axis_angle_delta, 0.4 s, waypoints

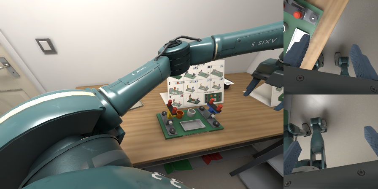R 329 -319 321, 0 0 -100, 0 -100 0, 110. L 559 -14 262, 17 -5 -99, -27 -96 0, 70. Base. Head 49 37. Camera 86 66 469, 52 61 -60, 76 -65 0

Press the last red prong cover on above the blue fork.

done
